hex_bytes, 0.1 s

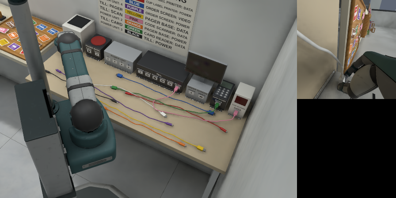R -403 1146 1453, 33 58 74, -91 0 41, 3, tips 16 35 124, 17 61 125, 7 45 63. Base. Camera 2039, 5 74 67, 100 -6 0

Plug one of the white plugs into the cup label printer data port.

800800800800800800F198017D98027FD823801800800800800800800
